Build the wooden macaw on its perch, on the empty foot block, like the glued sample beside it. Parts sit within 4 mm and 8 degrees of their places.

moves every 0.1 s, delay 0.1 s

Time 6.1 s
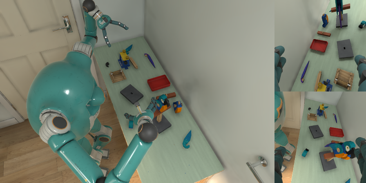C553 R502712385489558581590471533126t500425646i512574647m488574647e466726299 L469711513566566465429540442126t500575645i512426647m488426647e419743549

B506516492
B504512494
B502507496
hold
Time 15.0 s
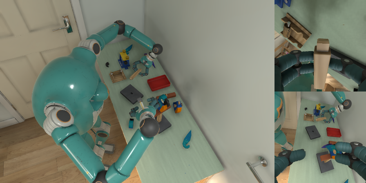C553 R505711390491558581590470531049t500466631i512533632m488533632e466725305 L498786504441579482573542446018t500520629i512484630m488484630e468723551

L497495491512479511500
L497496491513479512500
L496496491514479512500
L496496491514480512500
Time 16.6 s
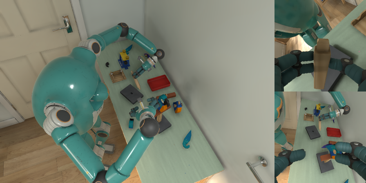C553 R505712390491558581590471531049t500466631i512533632m488533632e466725305 L491778487424548456501569572018t500520629i512484630m488484630e473725548

L497497489514484516500
L497497488515484517500
L496497488515484517500
L496497488514485517500
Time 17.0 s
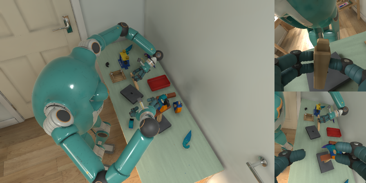C553 R505712390491558581590471531049t500466631i512533632m488533632e466725305 L490776482425539447467547582018t500520629i512484630m488484630e473724548

L496498487513485518500
L496499486513485518500
L497502488513486518500
L498505490511489516500
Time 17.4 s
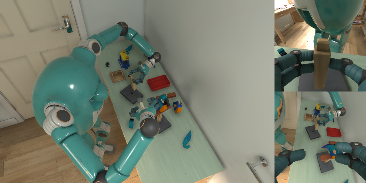C553 R505712390491558581590471531049t500466631i512533632m488533632e466725305 L488775476428531438440516578018t500520629i512484630m488484630e473724549

L499509494506493509500
L499510499
L499507501
hold
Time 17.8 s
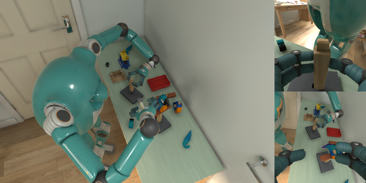C553 R505712390491558581590471531049t500466631i512533632m488533632e466725305 L487779474430527433430498572018t500520629i512484630m488484630e472726548

hold
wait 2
L500501499
L500503498
L500504498501500499500
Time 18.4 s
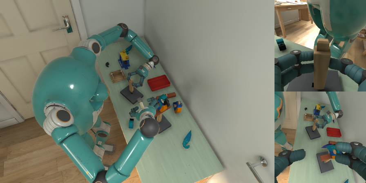C553 R505712390491558581590470531049t500466631i512533632m488533632e466725305 L487779473431527434431498572018t500520629i512484630m488484630e472726548

L500505498
L500505498
L500500501
hold
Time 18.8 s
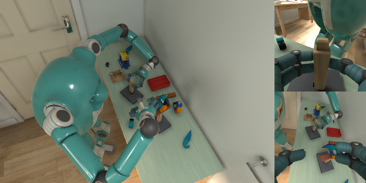C553 R505712390491558581590470531049t500466631i512533632m488533632e466725305 L487781472431529434431498572018t500520629i512484630m488484630e473727548

hold
hold
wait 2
L500501500
L500502500
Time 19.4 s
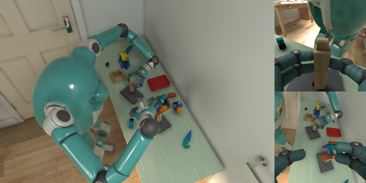C553 R505712390491558581590470531049t500466631i512533632m488533632e466725305 L487780473431529434430498572018t500520629i512484630m488484630e473726548

L500503500
L500504500
hold
hold
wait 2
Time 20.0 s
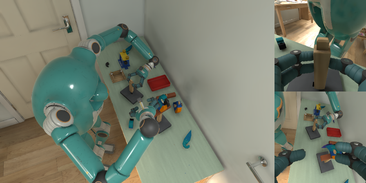C553 R505712390491558581590471531049t500466631i512533632m488533632e466725305 L487781473431528434431498572018t500520629i512484630m488484630e473727548

hold
L500504500500500499500
L500506500
L500507499499500499500
L500507498
L500506499
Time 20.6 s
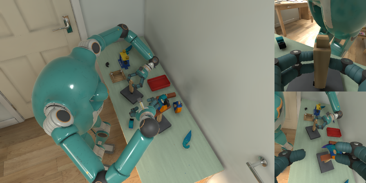C553 R505712390491558581590471531049t500466631i512533632m488533632e466725305 L487782473431529434431500572018t500520629i512484630m488485630e473728548

L500506500
L500507500
L500508500
L500508500
